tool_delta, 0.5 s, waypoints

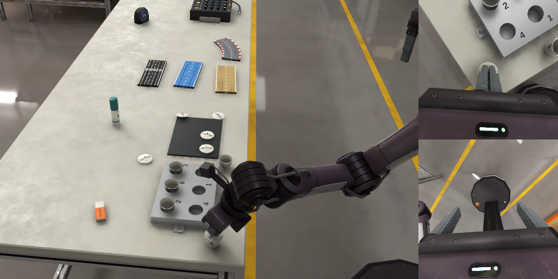R 572 490 1079, 0 100 0, 77 0 64, 110. L 32 743 667, -31 91 27, 66 0 75, 2. Camera 797, 2 60 80, 100 -3 0

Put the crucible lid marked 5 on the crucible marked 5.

R500500500500500500500 L500500500500500500514
